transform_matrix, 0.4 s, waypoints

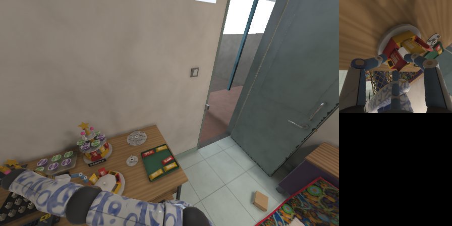R 500 364 107, -3 -52 -86, 4 -86 52, 44, tips 0 -30 146, 26 15 147, -26 16 146. Base. Camera 34 107 771, 72 -42 -56, -50 -87 1
matrix: 0.999 0.042 -0.031 0.500 0.020 -0.856 -0.517 0.364 -0.048 0.516 -0.855 0.107; gripper: 0.044; thumb: 0.000 -0.030 0.146; index: 0.026 0.015 0.147; middle: -0.026 0.016 0.146
base: 0.000 0.000 0.000

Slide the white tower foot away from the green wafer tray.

matrix: 0.967 0.255 -0.012 0.540 0.207 -0.812 -0.546 0.316 -0.149 0.525 -0.838 0.104; middle: -0.026 0.015 0.146
base: 0.000 0.000 0.001
